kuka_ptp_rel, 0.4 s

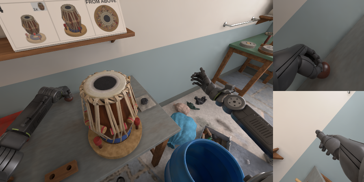R joints -20 56 20 108 117 -12 32, 517 -398 941, 62 78 0, 78 -62 0, 0, tips 54 80 67, 19 68 88, 4 70 93, -11 66 89, -27 57 76. L joints 55 28 -47 55 31 -42 27, 737 271 764, 24 1 -97, -97 -4 -24, 3, tips 15 -39 98, 17 -52 103, 4 -58 103, -11 -58 102, -23 -62 92. Torso joints 615. Base. Head -14 43. Camera 132 -22 1290, 71 -18 -68, -24 -97 0

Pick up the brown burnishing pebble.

R: PTP_REL {A1 -0.11, A2 -0.06, A3 0.16, A4 0.07, A5 0.01, A6 -0.06, A7 -0.02}
L: PTP_REL {A1 0.04, A2 0.06, A3 0.03, A4 0.18, A5 -0.01, A6 -0.16, A7 0.03}
L: GRIP(11.8)
L: SET_thumb({thumb_x -1.7, thumb_y 20.9, thumb_z 10.4})
L: SET_index({index_x 0.1, index_y -11.0, index_z 3.7})
L: SET_middle({middle_x 0.0, middle_y -4.9, middle_z 2.0})
L: SET_ring({ring_x -0.2, ring_y -0.3, ring_z 1.3})
L: SET_little({little_x 0.0, little_y 2.0, little_z 0.0})
